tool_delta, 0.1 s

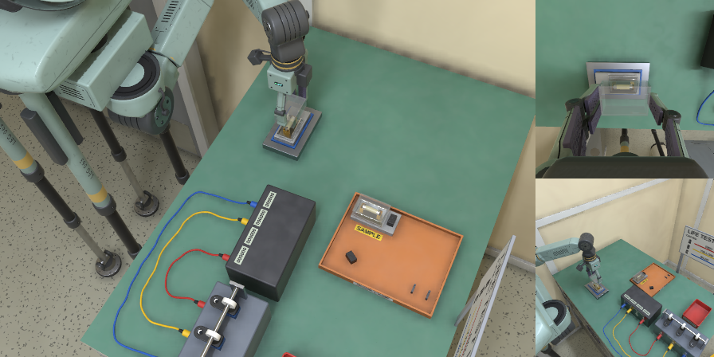R -22 995 768, 0 100 0, -44 0 -90, 67. Base. Camera 1118, -6 86 51, 100 7 0

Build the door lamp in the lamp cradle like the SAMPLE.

R498497517500500500493 B500500500
